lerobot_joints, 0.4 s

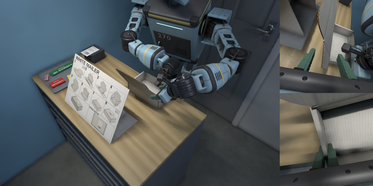R joints 109 -13 -92 69 83 -88 92, 449 152 48, 1 -1 -100, -16 -99 1, 9. L joints 119 34 -90 61 -42 85 -70, 595 156 192, -24 -69 -68, -97 17 17, 57. Torso joints 404. Base. Camera 1184 434 836, -60 -38 -71, -53 85 -2
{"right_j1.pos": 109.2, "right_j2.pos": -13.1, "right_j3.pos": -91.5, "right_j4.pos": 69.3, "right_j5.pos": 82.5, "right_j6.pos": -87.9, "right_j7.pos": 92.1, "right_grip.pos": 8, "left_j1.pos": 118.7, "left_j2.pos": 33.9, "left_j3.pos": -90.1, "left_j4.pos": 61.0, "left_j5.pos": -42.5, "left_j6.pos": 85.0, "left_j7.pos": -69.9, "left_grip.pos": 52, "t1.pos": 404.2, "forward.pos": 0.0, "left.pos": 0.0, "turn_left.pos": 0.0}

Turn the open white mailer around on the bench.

{"right_j1.pos": 109.0, "right_j2.pos": -13.2, "right_j3.pos": -91.7, "right_j4.pos": 69.1, "right_j5.pos": 82.3, "right_j6.pos": -87.8, "right_j7.pos": 92.1, "right_grip.pos": 0, "left_j1.pos": 115.9, "left_j2.pos": 30.4, "left_j3.pos": -90.5, "left_j4.pos": 65.0, "left_j5.pos": -43.0, "left_j6.pos": 79.6, "left_j7.pos": -63.9, "left_grip.pos": 35, "t1.pos": 404.1, "forward.pos": -0.1, "left.pos": 0.1, "turn_left.pos": 0.0}
